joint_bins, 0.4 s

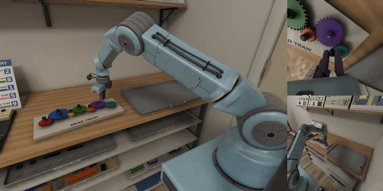R joints -38 59 -30 70 18 64 117, 663 269 85, 7 8 -99, 74 -67 0, 15. Torso joints 523. Camera -67 413 455, 79 -42 -45, -47 -88 1

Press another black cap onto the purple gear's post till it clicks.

128 129 128 125 127 130 128 0 128
